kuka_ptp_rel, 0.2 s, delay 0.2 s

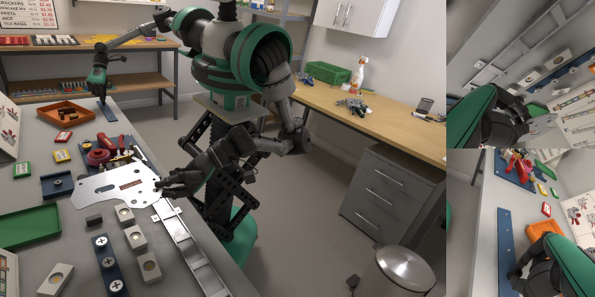R joints 71 99 -93 96 132 -53 -83, 349 -468 33, -1 -1 -100, 54 84 -1, 1, tips 15 35 124, 16 59 125, 6 44 70, -10 40 62, -21 40 56. L joints -23 16 31 134 55 -60 164, 431 349 127, 98 -16 9, -6 19 98, 0, tips 15 -42 124, 26 -52 124, 7 -53 125, -10 -43 56, -22 -42 51. Torso joints 302. Base. Camera 632 815 537, -54 -67 -51, -81 58 10

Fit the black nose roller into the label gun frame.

R: PTP_REL {A1 0.80, A2 1.73, A3 2.26, A4 1.45, A5 -0.44, A6 -2.15, A7 2.23}
R: GRIP(0.0)
R: SET_middle({middle_x 0.0, middle_y 0.1, middle_z -1.9})
R: SET_ring({ring_x 0.0, ring_y 1.0, ring_z -1.7})
R: SET_little({little_x -0.3, little_y 1.2, little_z -1.3})
L: SET_thumb({thumb_x 1.1, thumb_y -1.2, thumb_z -0.9})
L: SET_index({index_x 0.6, index_y -1.3, index_z 0.8})
